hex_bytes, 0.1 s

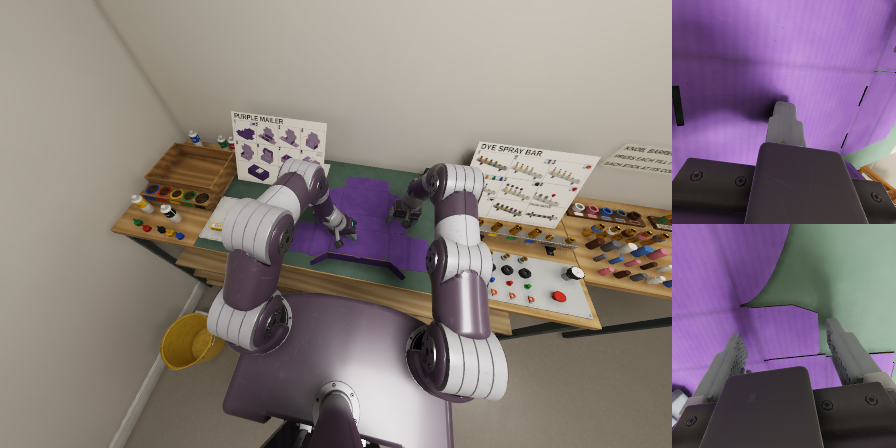R 265 800 508, -6 100 5, 99 6 -16, 85. L 72 815 448, 50 87 3, 86 -48 -17, 0. Base. Camera 1683, 0 85 53, 100 0 0

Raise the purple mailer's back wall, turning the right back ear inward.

800800800800800800196800800800800800800F25800800800
